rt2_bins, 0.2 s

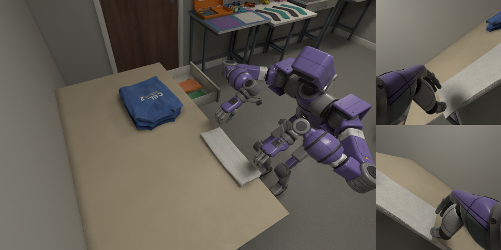R 543 -133 882, 28 0 -96, 96 0 28, 36, tips 15 21 124, 21 72 125, 4 72 125, -13 73 122. L 543 148 883, 28 1 -96, -96 0 -28, 35, tips 15 -22 124, 21 -72 125, 4 -72 125, -12 -73 122. Base. Camera 1105 468 1697, -34 -60 -73, -88 48 2

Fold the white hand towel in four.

0 128 128 131 129 132 128 160 128 128 128 128 128 128 128 128 128 128 128 128 128 128 131 128 130 128 160 128 128 128 128 127 128 128 128 128 128 128 128 128 128 128
